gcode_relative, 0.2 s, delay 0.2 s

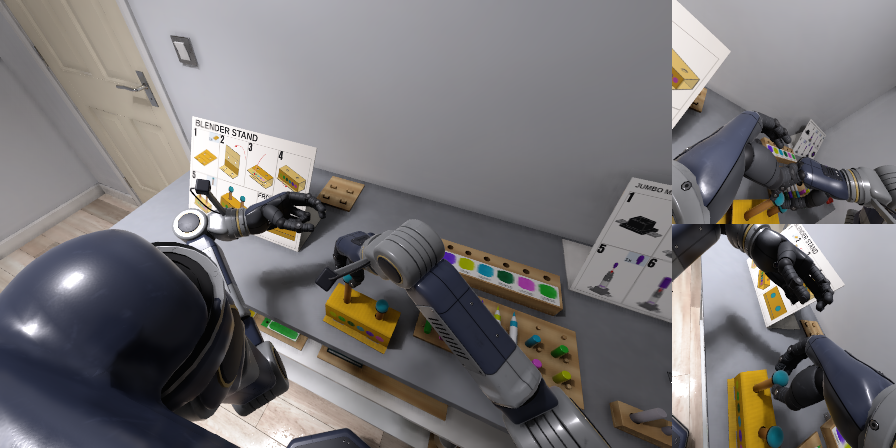R 369 210 165, -1 3 -100, 51 86 2, 20, tips 15 29 124, 24 63 125, 6 64 125, -10 43 56, -22 42 51. L 385 308 258, 17 -98 0, -98 -17 0, 31, tips 15 -24 124, 24 -70 125, 7 -70 125, -10 -40 66, -22 -39 59. Base. Head 36 47. Camera 98 48 653, 56 40 -73, 58 -81 0

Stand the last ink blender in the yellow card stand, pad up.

T1 G91 G1 X0.0 Y0.0 Z0.0 A0.0 B0.0 C0.0 S4.7
T2 G91 G1 X0.0 Y0.0 Z0.0 A0.0 B0.0 C0.0 S31.7
